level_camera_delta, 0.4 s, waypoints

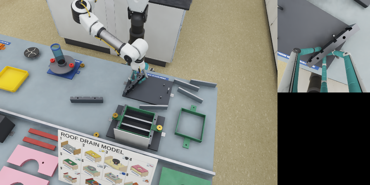R 32 984 754, 0 100 0, -94 0 34, 14, tips 0 -17 198, -4 10 192, -10 8 197. Base. Camera 1861, 4 83 56, 100 -5 0

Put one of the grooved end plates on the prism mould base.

R501502501500500500508t500529488i487480490m529481485 B500500500
